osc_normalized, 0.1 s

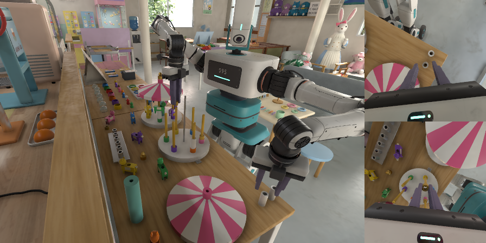R 357 -83 204, -1 0 -100, -97 -24 1, 20. L 348 422 80, -23 -13 -96, -48 88 0, 47. Base. Camera 826 596 549, -53 -70 -48, -81 59 2

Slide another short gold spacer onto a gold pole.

[-0.003, 0.001, -0.013, 0.000, 0.000, 0.000, 1.00, 0.000, 0.000, -0.004, 0.000, 0.000, 0.000, 0.26, 0.000, 0.000, 0.000]
